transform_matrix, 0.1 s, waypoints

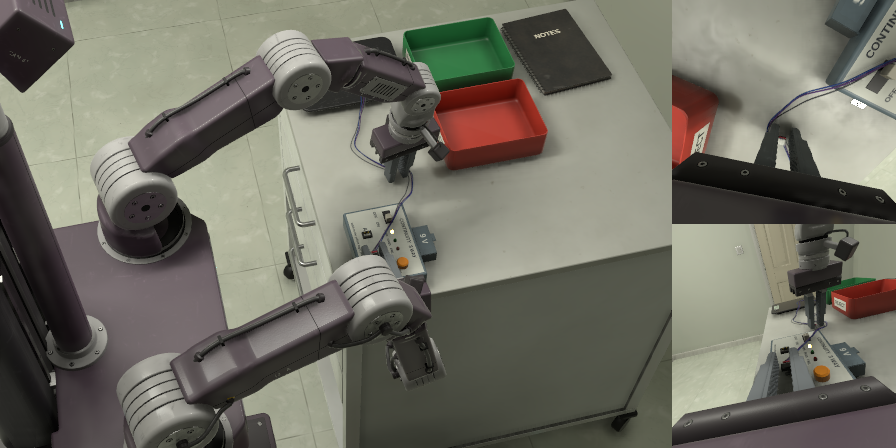R 424 143 701, 0 97 -24, 100 0 0, 18. L 518 339 660, -4 17 -99, -98 -21 0, 17. Camera 142 -792 2083, 13 59 -80, 97 -23 -1
right matrix: 0.001 1.000 0.000 0.424 0.238 0.000 0.971 0.143 0.971 -0.001 -0.238 0.701; gripper: 0.018
left matrix: 0.206 -0.978 -0.036 0.518 -0.963 -0.209 0.168 0.339 -0.172 0.000 -0.985 0.660; gripper: 0.017

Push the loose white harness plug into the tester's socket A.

right matrix: 0.005 1.000 0.003 0.425 0.235 -0.005 0.972 0.143 0.972 -0.004 -0.235 0.701; gripper: 0.000
left matrix: 0.205 -0.978 -0.036 0.519 -0.963 -0.208 0.169 0.339 -0.172 0.000 -0.985 0.660; gripper: 0.000
